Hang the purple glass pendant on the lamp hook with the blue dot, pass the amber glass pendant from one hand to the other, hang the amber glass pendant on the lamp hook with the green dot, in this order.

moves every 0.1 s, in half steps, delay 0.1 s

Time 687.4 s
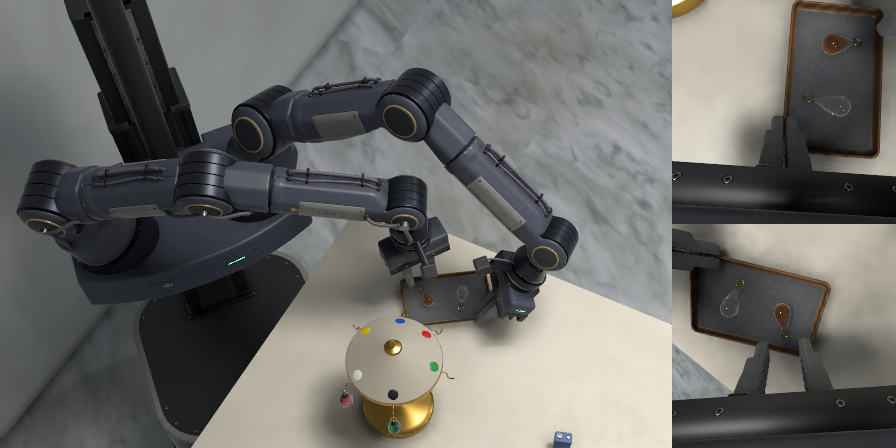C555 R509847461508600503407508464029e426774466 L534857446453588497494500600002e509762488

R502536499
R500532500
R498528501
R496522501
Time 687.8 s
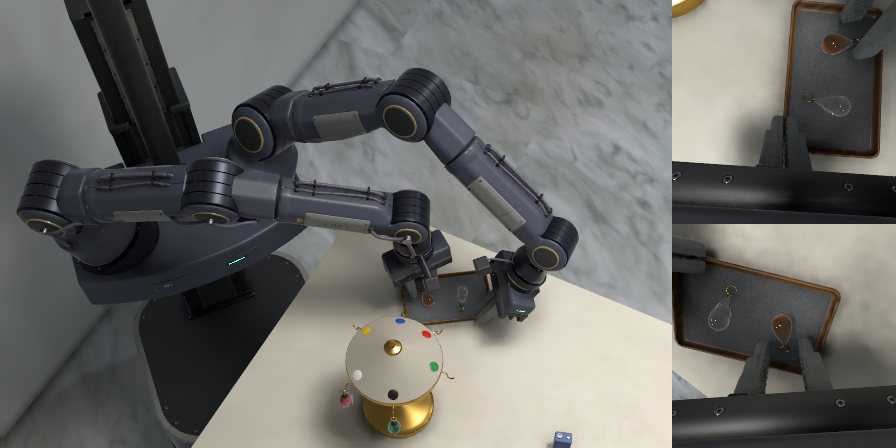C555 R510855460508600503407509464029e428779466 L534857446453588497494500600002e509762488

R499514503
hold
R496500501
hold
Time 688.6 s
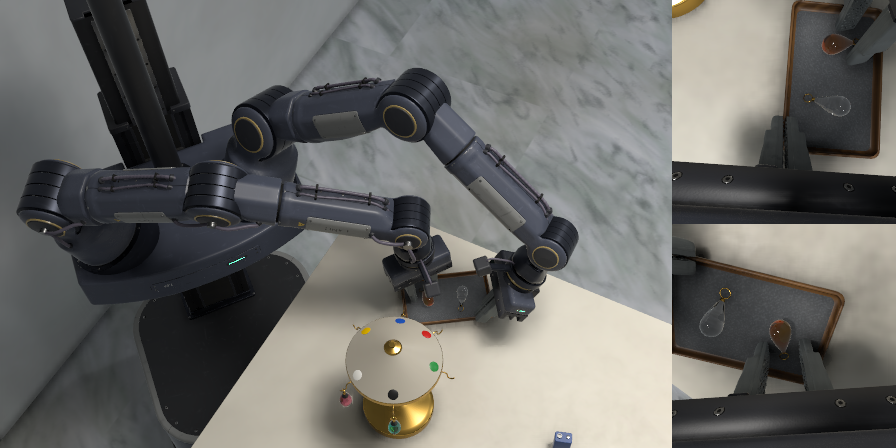C555 R510858460508600503407509464029e429781466 L534857446453588497494500600002e509762488

hold
hold
hold
hold
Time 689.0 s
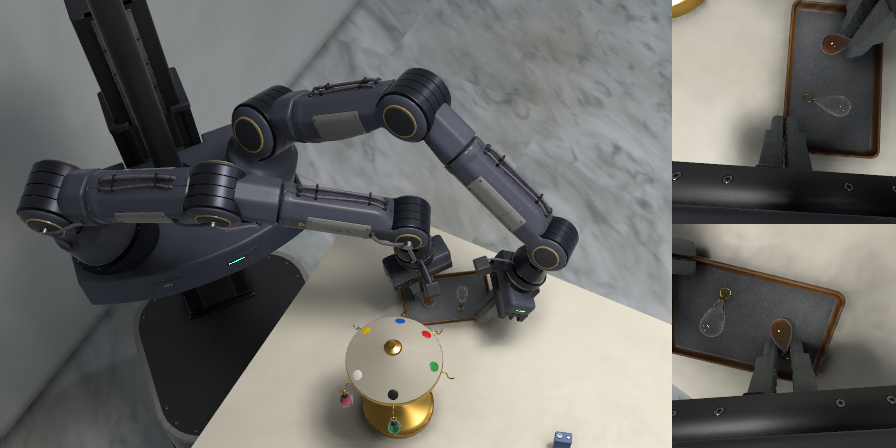C555 R510858460508600503407508464012e429781466 L534857446453588497494500600002e509762488

R496498501500500500497
R496498501500500500497
R496498501500500500497
R496498501500500500505
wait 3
R498482501499500498492
R498466501
R498454501501510491500
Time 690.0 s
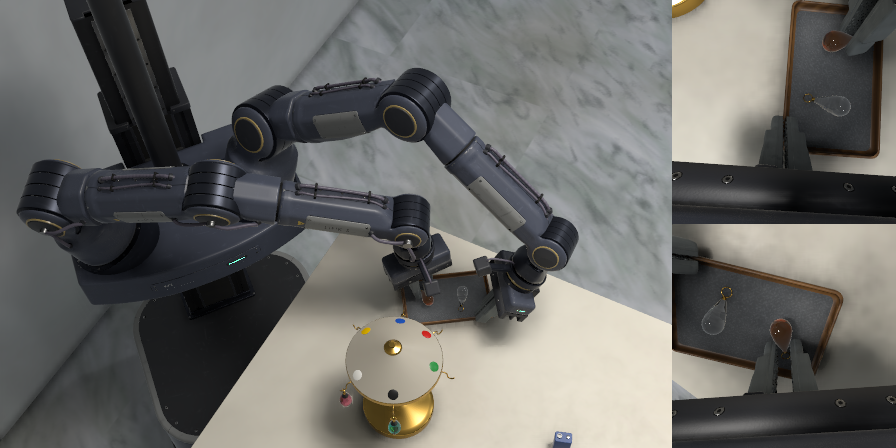C555 R510856460508600503407509464012e428780466 L534857446453588497494500600002e509762488

R496454501503522484500 L499498503
R491452497505536475500e454420475 L501496502
R487454493511548467500e442410474 L504496501
R483460493516550464500e440416481 L506496498
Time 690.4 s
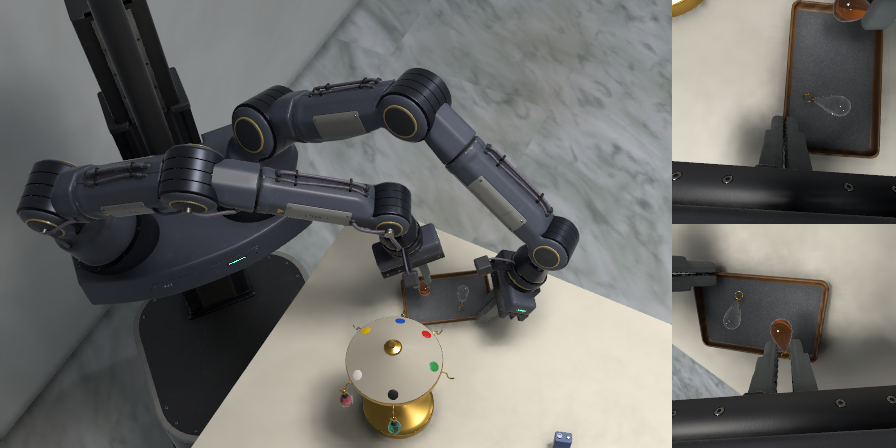C555 R509846460523597503404523484012e422767463 L534857446453588497494500600002e509762488

R482468491518552463500e441426487 L506498500
R481476491520550462500 L508498500
R481478493524546463500 L510498499
R481480493528544462500 L512498498
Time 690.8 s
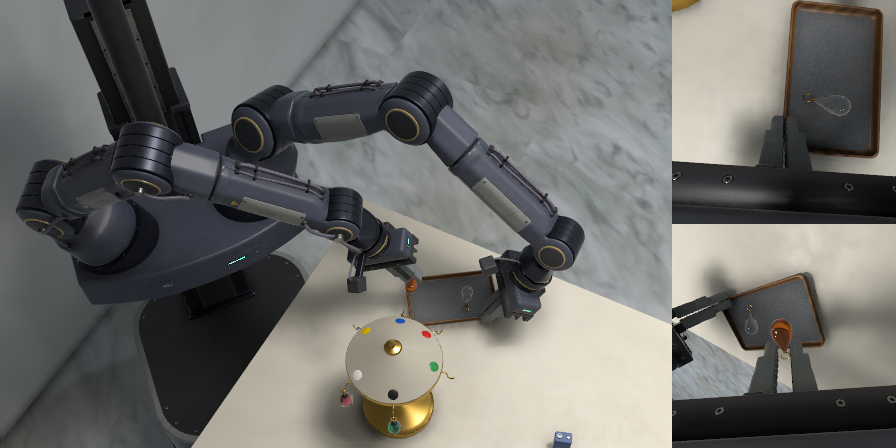C555 R505840458551586502416548525012e409750460 L537857445453588497494500600002e510764488

R482480491532542461500 L514498498500502500500
R481482491534540462500 L515498500
R481484491537536463500 L515498500
R479484492541534462500 L516498499
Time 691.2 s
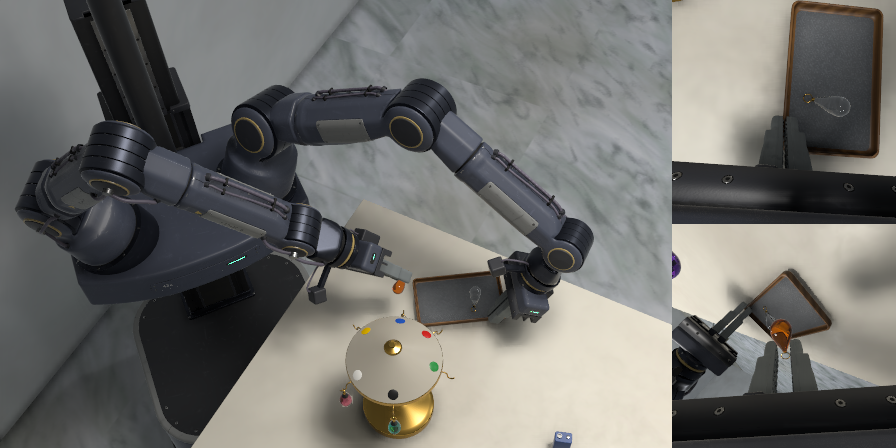C555 R502836456573568502445557561012e401744455 L540857445453588498495500600002e511767487

R479484492541532462500 L514498498500502500500
R479482492542528462500e465550408 L512498498
R479484492546524460500e465568402 L513496500
R479484492548520460500e462586399 L512496498
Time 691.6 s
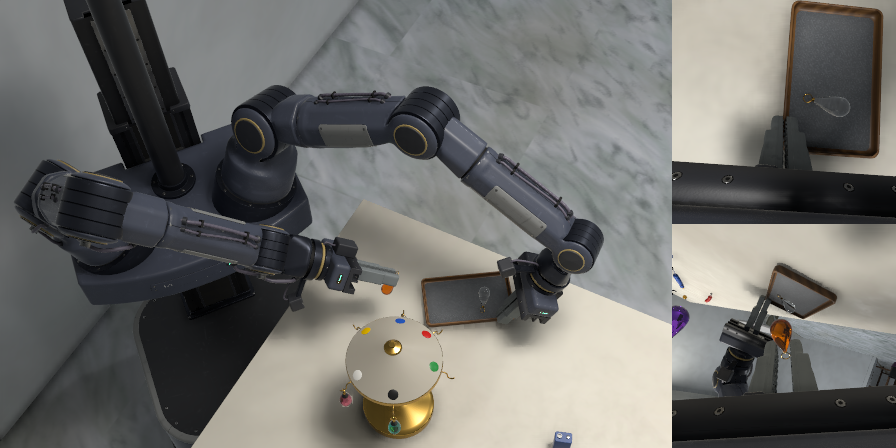C555 R497833454590544501477544587012e393750438 L544857444453588498496500600002e512771486

R479482494548518460500e461602401 L512498498500502500500
R477482493550514459500e459618408 L510498499
R477484493550510459500e458628419 L508498500
R479484494549504462500e457628436 L504498501
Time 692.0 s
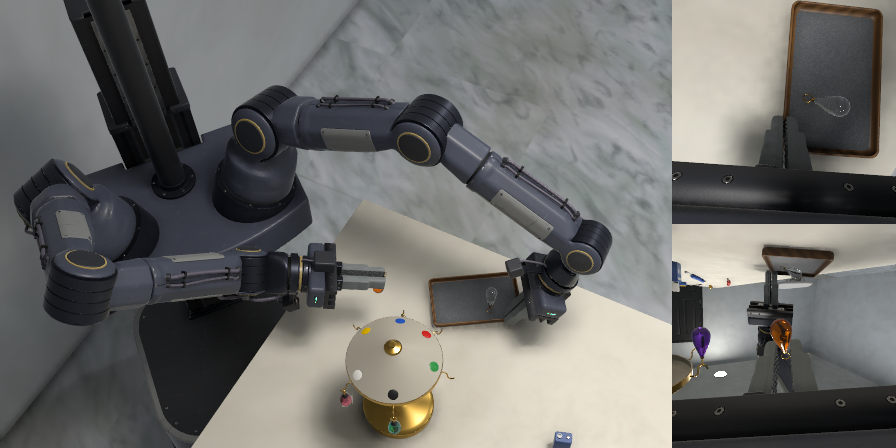C555 R492830452599516500498512599012e384770418 L547857444453588498497500600002e514774485

R482486495544502465500 L503498501
R487490498535500472500 L503498501
R492494500525498480500
R494496502513498489500
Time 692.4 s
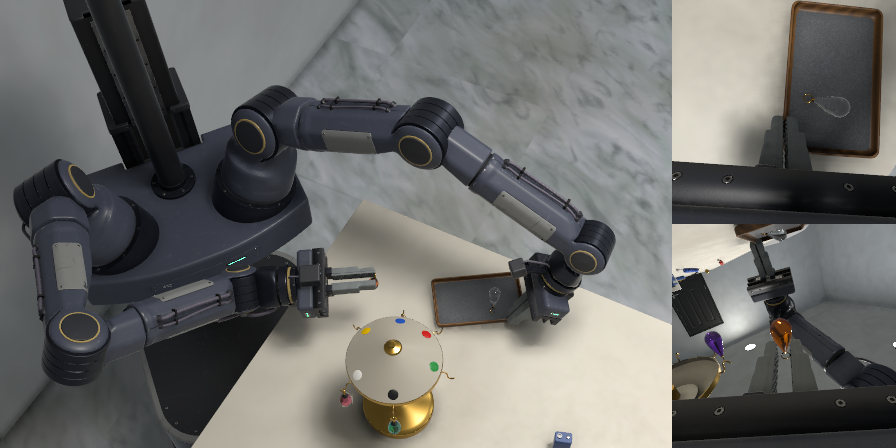C555 R489827450600494500499481598012e376795407 L548857444453588498496500600002e514776485

R496498501
hold
hold
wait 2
R499500503
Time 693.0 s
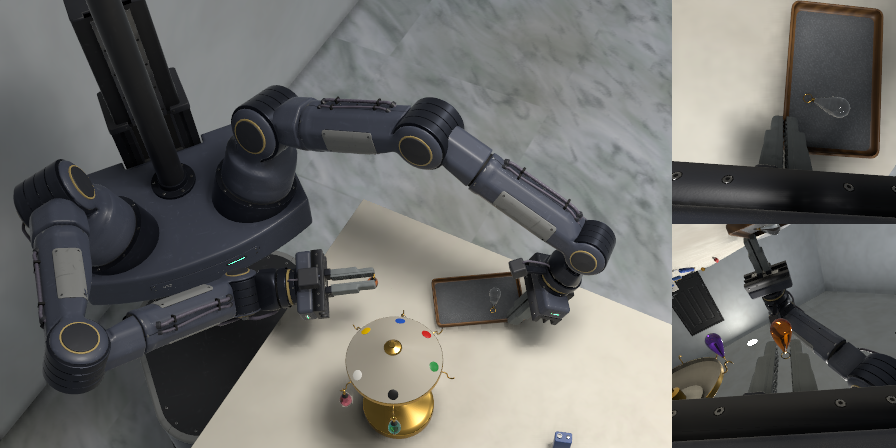C555 R489827450600491500498478597012e375800406 L548857444453588498497500600002e514776485

hold
hold
R498498501
hold
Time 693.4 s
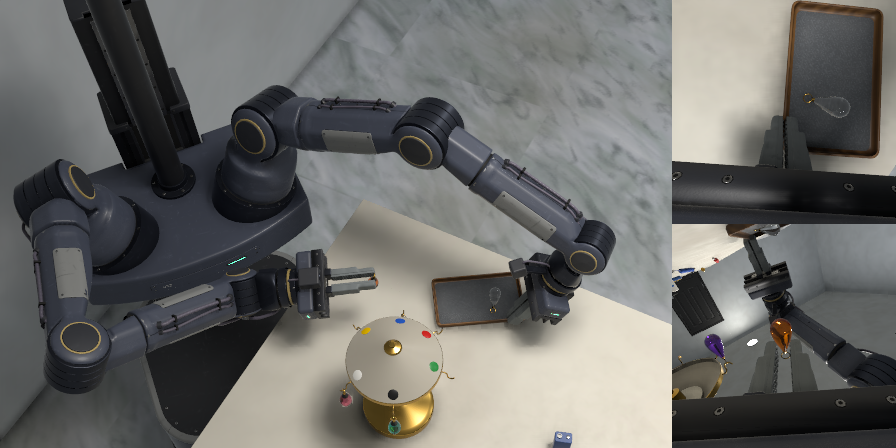C555 R489827451600491500498478597011e375800407 L548857444453588498496500600002e514776485

L498498501500500500518
hold
hold
hold
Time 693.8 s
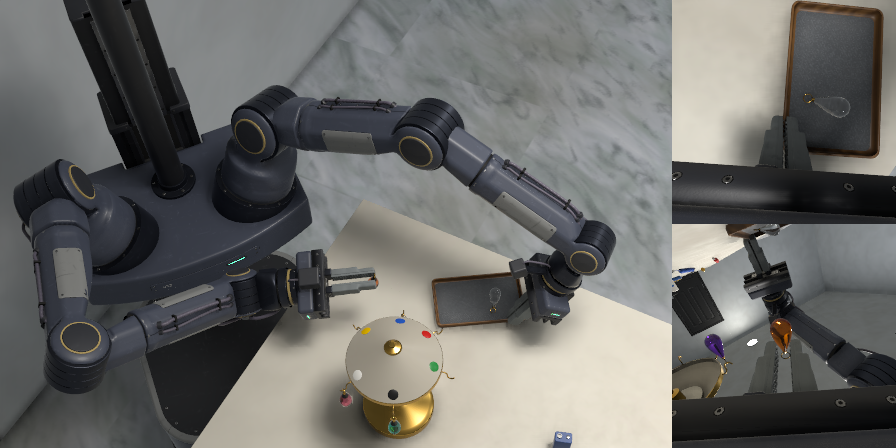C555 R489827450600491500498478597011e375800407 L548857444453588498496500600002e514776485

hold
hold
hold
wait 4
L497476503499500498516
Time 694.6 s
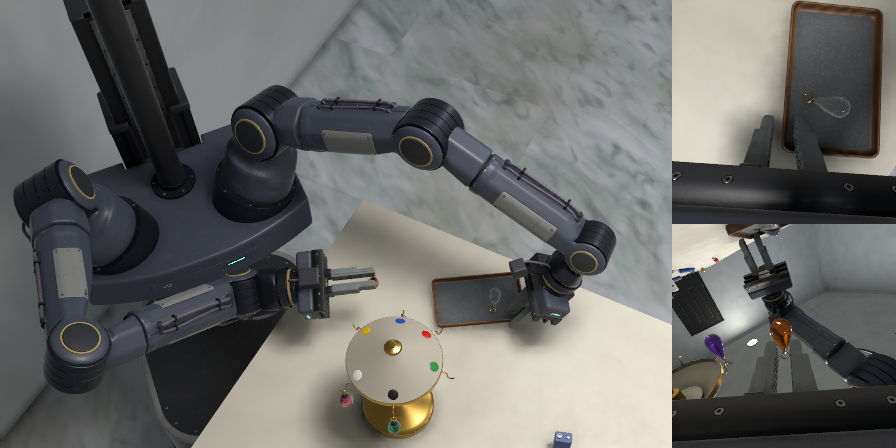C555 R489827450600491500498478597011e375800407 L548857444453588498496500600020e514776485

L495454504500500500500
L490442503500496506500
L479442507498492513500
L452438519494482529500
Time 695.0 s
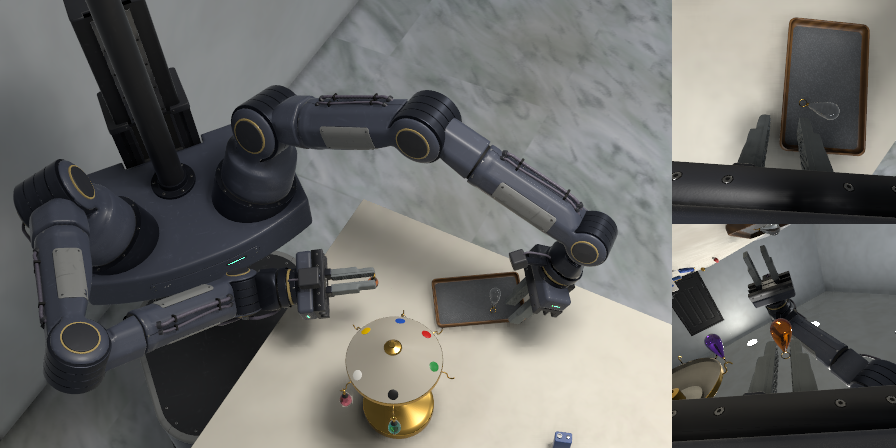C555 R489827450600491500498478597011e375800407 L547850444452587498496500600034e513772486

L422438531493474544500
L408450535495472552500
L400462536499472557500
L396472535500474559500
